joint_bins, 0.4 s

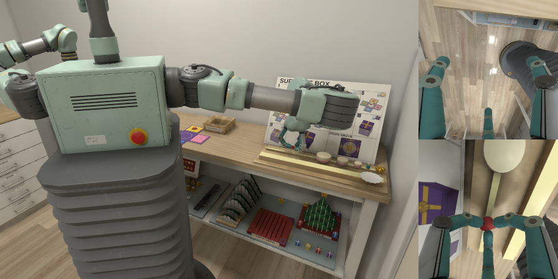R joints 105 118 -111 115 111 -101 -95, 186 -595 857, 2 -2 -100, -58 82 -3, 20, tips 0 -18 132, 15 9 132, -16 9 133. L joints 103 52 -84 111 -122 128 -75, 438 265 1056, 0 0 -100, 0 -100 0, 142, tips 0 82 147, 71 -41 147, -71 -41 147. Torso joints 345. Base. Camera -653 -199 1342, 89 -6 -44, -9 -99 -4

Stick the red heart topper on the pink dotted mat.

116 94 122 161 119 142 243 9 128 128 128 128 128 128 128 128 128 128 128 128 128 128 128 128 255 128 128 128 128 128 128 128 128 128 128 128 128 128
